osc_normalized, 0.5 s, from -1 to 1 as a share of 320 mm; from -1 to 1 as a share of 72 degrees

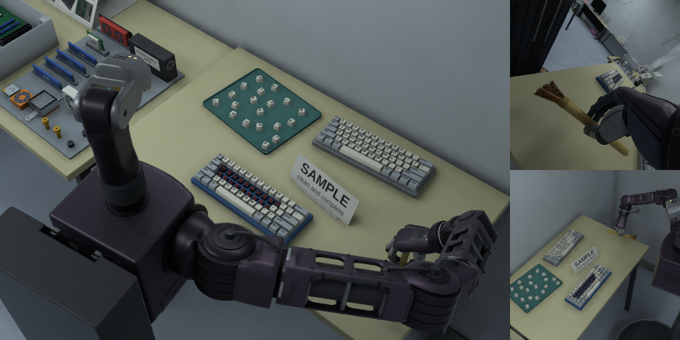R 413 -355 81, 1 8 -100, -11 99 8, 10, tips 13 28 104, 20 50 105, 6 50 104, -9 36 47, -18 35 43. Base. Camera -360 -508 1260, 54 36 -76, 53 -85 -2

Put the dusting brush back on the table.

[0.002, -0.043, -0.166, 0.004, 0.007, -0.031, 1.00, 0.000, 0.000, 0.000, 0.000, 0.000, 0.000, 0.000, 0.000, 0.000, 0.000, 0.000, 0.000, 0.000, 0.000, 0.000, 0.000, 0.000, 0.000]
